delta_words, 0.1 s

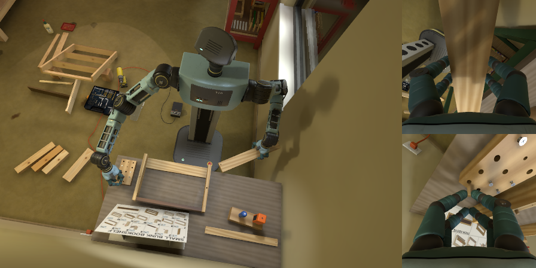R -368 1362 288, 21 93 -30, 80 1 60, 4, tips 19 -10 131, 19 11 131, -19 7 131, -19 -7 131. L 479 1371 493, 0 100 1, 40 1 -92, 56, tips 19 36 131, 19 -37 131, -19 -37 131, -19 36 131. Base. Camera 1441, 7 91 40, 100 -8 0

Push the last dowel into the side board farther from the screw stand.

R right 36 up 34 near 1 tipaway 1 ccw 3 close 4t500503499i500494498m500497499r500503499 L up 1 away 1 tipaway 0 close 15t500456483i500561456m500562458r500439459 B500500500
